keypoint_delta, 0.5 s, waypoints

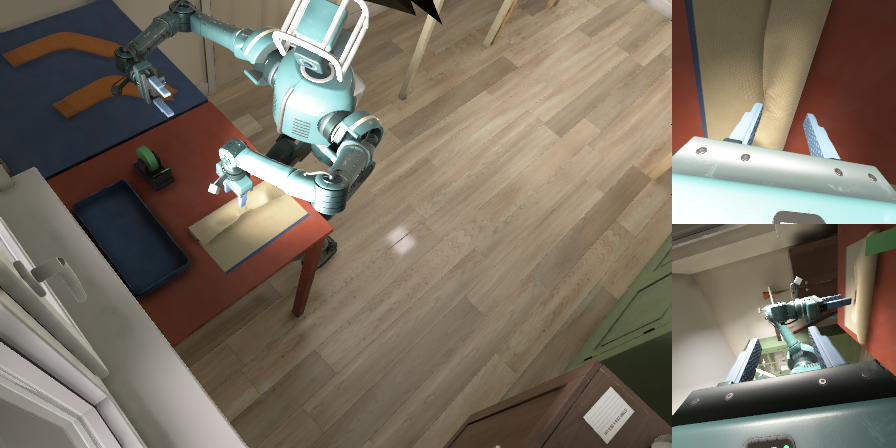R -312 1061 995, 68 -1 -73, 0 100 -1, 66. L -109 1247 825, 0 100 1, -69 -1 72, 58. Base. Camera 1331, 14 85 51, 99 -16 0

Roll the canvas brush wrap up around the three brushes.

R500500500 L501566500499501499499501499 B500500500
